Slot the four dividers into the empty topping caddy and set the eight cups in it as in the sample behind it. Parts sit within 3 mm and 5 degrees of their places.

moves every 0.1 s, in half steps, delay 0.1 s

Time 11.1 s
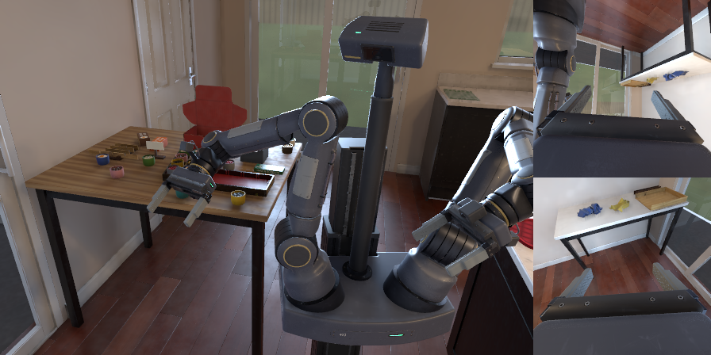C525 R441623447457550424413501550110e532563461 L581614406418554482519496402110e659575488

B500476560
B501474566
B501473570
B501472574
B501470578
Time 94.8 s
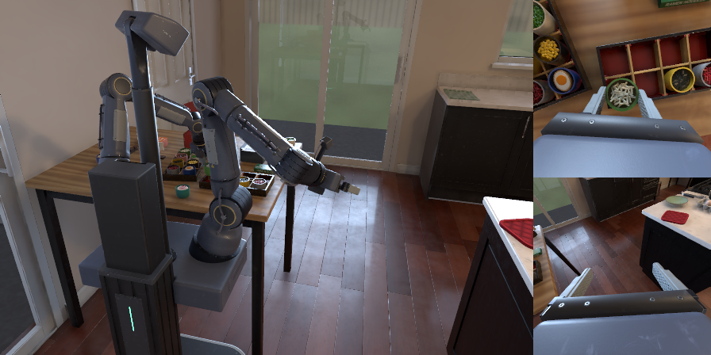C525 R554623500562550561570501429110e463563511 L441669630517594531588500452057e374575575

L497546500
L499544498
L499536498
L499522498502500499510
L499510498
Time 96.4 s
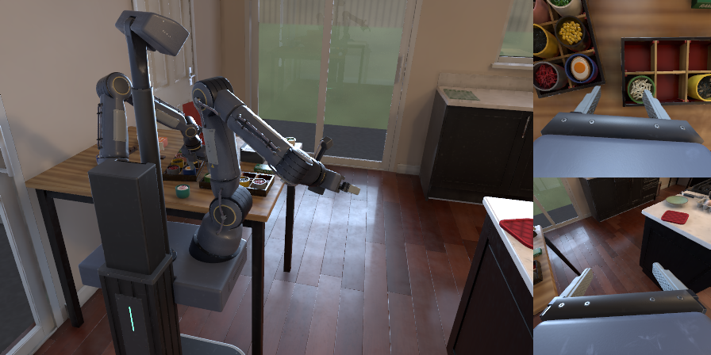C525 R554623500562550561570501429110e463563511 L428673632511593534595500468076e371573572

L390494516498480501500
L389496517498480501500
L389496517500482500500
L391496518500484500500
L391496518500484500500
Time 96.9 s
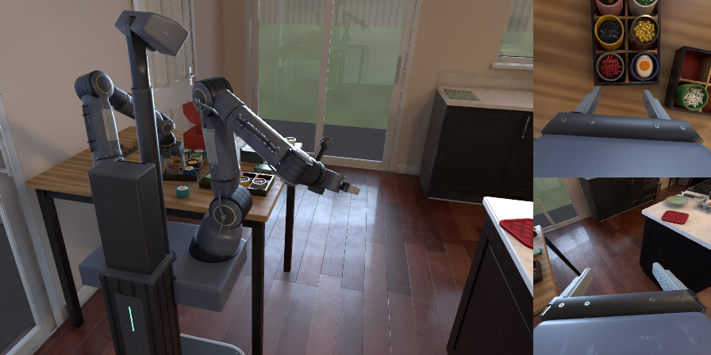C525 R554623500562550561570501429110e463563511 L398672637505594535599500487076e359571564

L391498518500484500500
L388498520500484500500
L390498519500484500500
L390500519498482501500
L390500519500482503500
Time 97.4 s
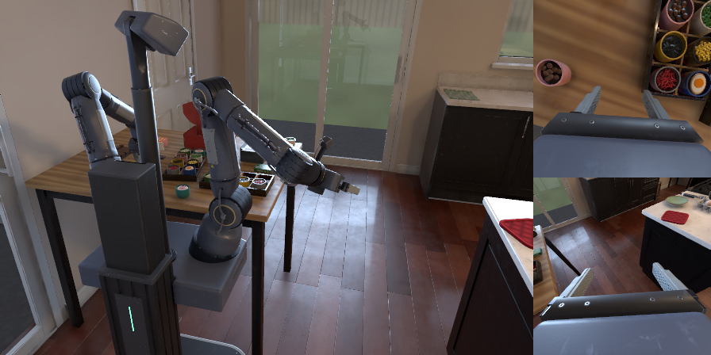C525 R554623500562550561570500429110e463563511 L368671642500594535600499501076e352571559

L391500521501482502500
L393502519500478500500e477514512
L397506519500478500500
L419512515500480500500
L448514511500484500500
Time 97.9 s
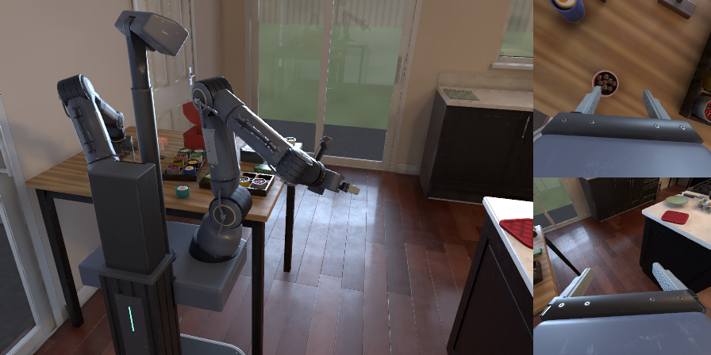C525 R554623500562550561570501429110e464563511 L339672647493594533598500520076e346574562

L474510505501490502500
L493502500501496502500
hold
hold
hold
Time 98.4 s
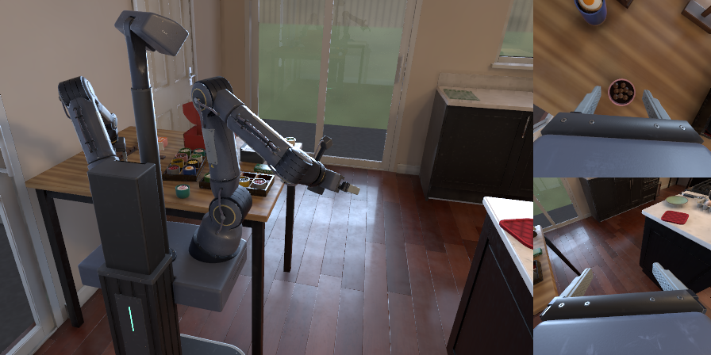C525 R554623500562550561570500429110e463563511 L332675648490594533596500528076e345576564

hold
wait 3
L502518499
L502536499
L500540497
L500530497500500500477
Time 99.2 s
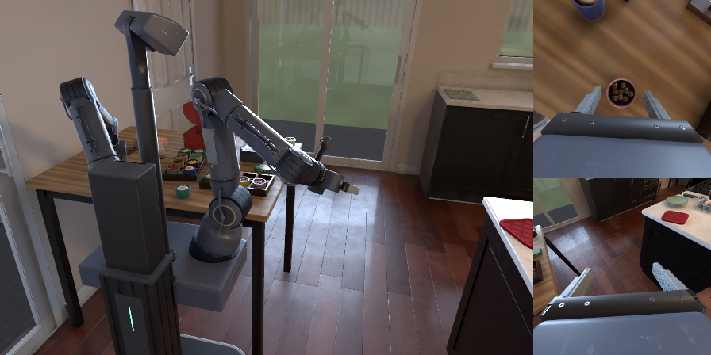C525 R554623500562550561570500429110e463563511 L332680648490594533596500528076e345577566

L500518497
L502506499
L502500499
hold
hold
L502498499500500500495
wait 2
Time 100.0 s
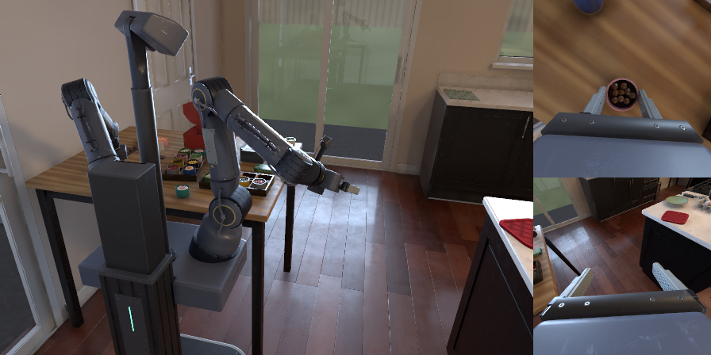C525 R554623500562550561570500429110e463563511 L332683648490594533596500528057e345578569

L499498498
hold
L503488498
L509468498
L530452497500504500500
L565446494500512500500
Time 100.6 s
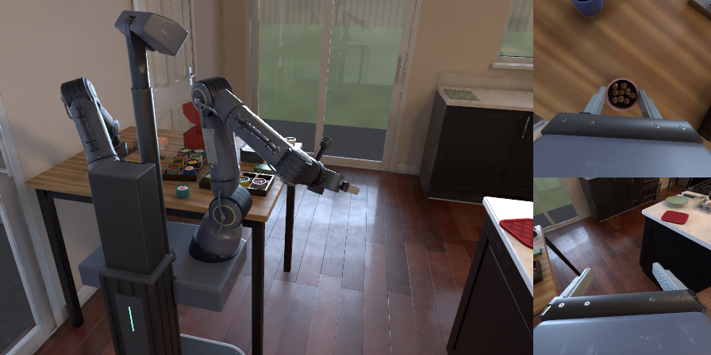C525 R553623500562550561570500429110e463563511 L333679648490594533596500527057e345577567

L590452491500520500500
L599462489500530500500
L601472488500536500500
L606474489499536498500
L609478487499534498500
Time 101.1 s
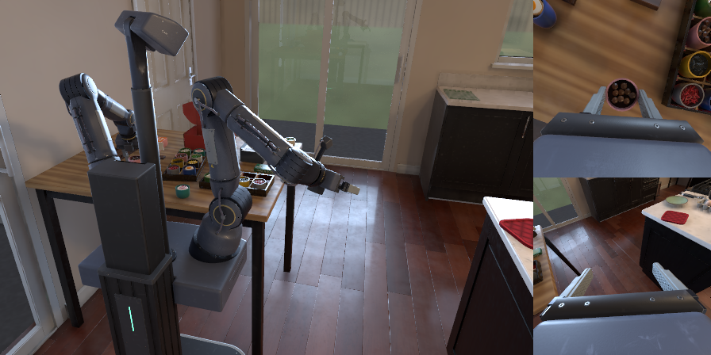C525 R554623500562550561570500429110e463563511 L358669646498594534600501503057e349573560

L610480484500534500500
L607482483502532499500
L610484484502532499500
L607486483500532500500
L607488481500532500500
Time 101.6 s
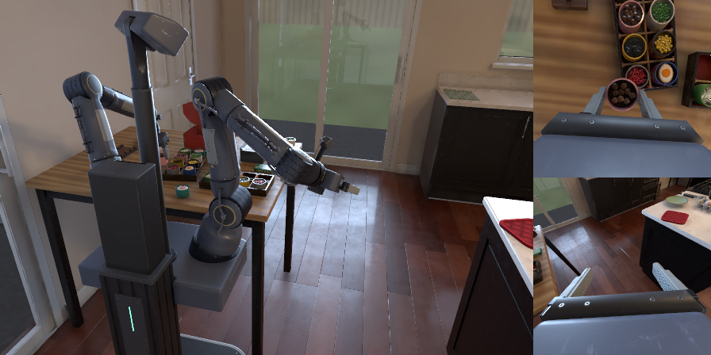C525 R554623500562550561570500429110e463563511 L388664643509594533596500472057e353572561

L607488481499530498500
L606490479499530498500
L609492477500534500500
L607494476500534500500
L605494475500534500500
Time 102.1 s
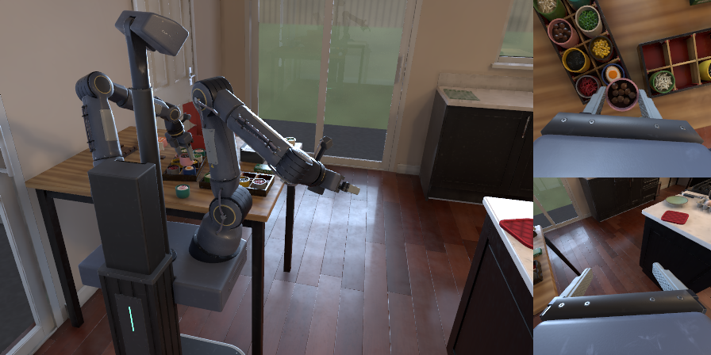C525 R554623500562550561570500429110e463563511 L417662637518594528583500445057e359572567

L604496473502536499500
L597498473502538499500
L590502471499540498500e528520539
L586508472499534498500e533522538
L589516469502526499500e545520534
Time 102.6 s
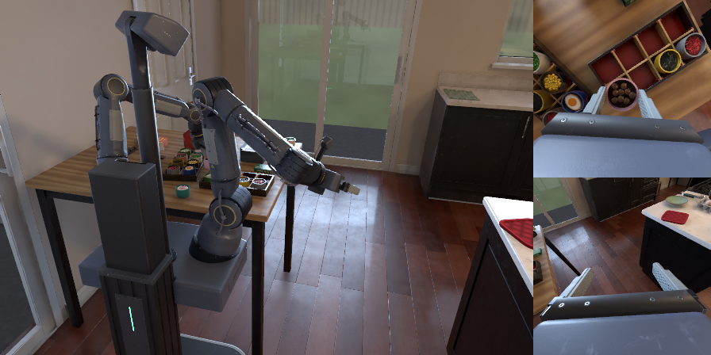C525 R554623500562550561570501429110e463563511 L444662631527594520560500420057e368576576

L579524469502516499500
L552534476
L523528488
L508514494
L499500498500500500500
